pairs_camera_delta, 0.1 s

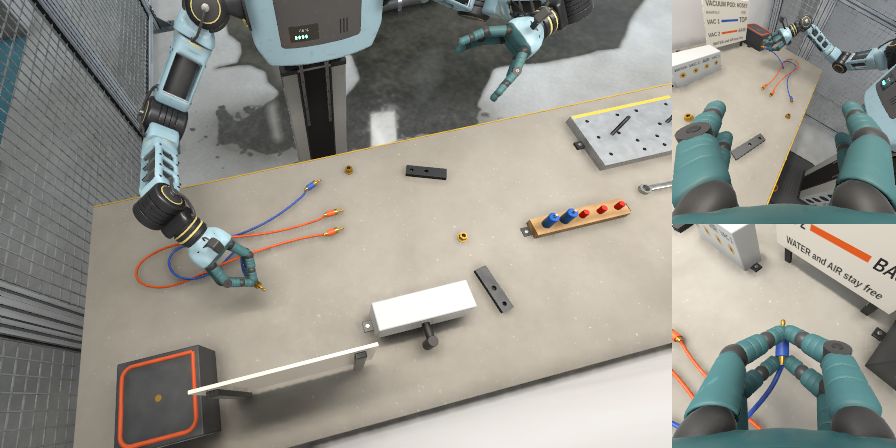R -185 113 745, 63 66 41, -55 75 -37, 0, tips 19 -4 130, 19 6 131, -19 7 130, -19 -12 130. L 311 -334 764, -81 57 13, -57 -82 6, 112, tips 19 66 131, 19 -66 131, -19 -66 131, -19 66 131. Base. Camera 828, -3 -45 -89

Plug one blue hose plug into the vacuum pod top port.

R: position x=-41 y=+9 z=-1 rotation rx=+0.0 ry=+5.1 rz=+9.7 grip=+1 thumb thumb_x=+0 thumb_y=+22 thumb_z=-14 index index_x=+0 index_y=-34 index_z=-25 middle middle_x=+0 middle_y=-31 middle_z=-22 ring ring_x=+0 ring_y=+31 ring_z=-20 | L: position x=+0 y=+0 z=+0 rotation rx=+0.0 ry=+0.0 rz=+0.0 | base forward=+0 left=+0 turn_left=+0.0
